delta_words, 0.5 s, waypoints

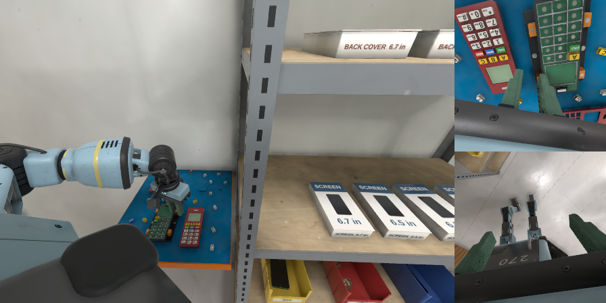R 223 188 -38, 0 100 -1, 78 -1 -63, 110. L -171 490 422, 3 100 6, -91 0 42, 23. Base. Head 39 32. Camera 546, 0 52 85, 100 0 0

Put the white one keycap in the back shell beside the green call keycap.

R right 0 L right 115 down 13 away 52 tipaway 5 cw 39 tipright 5 B500500500
